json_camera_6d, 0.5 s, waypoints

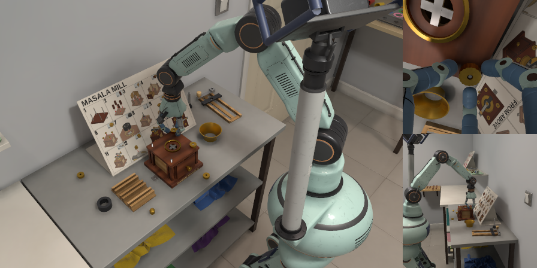R -102 -18 1376, -1 73 69, -58 -57 59, 32, tips 0 -24 147, 20 11 146, -20 12 146. Base. Camera 1049, 2 -73 -68
{"arm": {"position": [-0.102, -0.018, 1.376], "rotation": [-0.818, 0.390, -0.424, -0.576, -0.567, 0.589], "gripper": 0.032, "thumb": [0.000, -0.024, 0.147], "index": [0.020, 0.011, 0.146], "middle": [-0.020, 0.012, 0.146]}, "base": [0.000, 0.000, 0.000]}

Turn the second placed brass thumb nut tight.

{"arm": {"position": [-0.104, -0.019, 1.376], "rotation": [0.191, 0.679, -0.709, -0.982, 0.123, -0.147], "gripper": 0.031, "thumb": [0.000, -0.024, 0.147], "index": [0.020, 0.011, 0.146], "middle": [-0.021, 0.011, 0.146]}, "base": [0.000, 0.000, 0.000]}
